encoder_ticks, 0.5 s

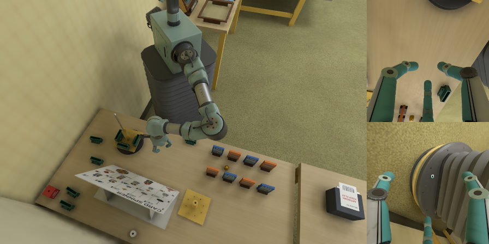R joints -20 37 -57 45 -55 32 37, -78 -313 408, -12 48 -87, 42 82 39, 142, tips 0 -82 147, 71 41 147, -71 41 147. L joints 72 82 -96 126 -128 85 -68, 309 396 829, -4 -4 -100, 2 -100 4, 46, tips 0 31 147, 27 -16 147, -27 -16 146. Torso joints 363. Base. Camera 396 877 1820, -23 -48 -85, -89 45 -1
1820,2464,1402,2560,1423,2410,2469,142,0,-82,147,71,41,147,-71,41,147,2866,2984,955,3482,587,3021,1274,46,0,31,147,27,-16,147,-27,-16,146,363,0,0,2048

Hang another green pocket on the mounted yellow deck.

1821,2466,1399,2565,1421,2406,2477,142,0,-82,147,71,41,147,-71,41,147,2866,2983,955,3477,590,3019,1270,46,0,31,147,26,-15,147,-27,-16,146,363,-13,-59,2175
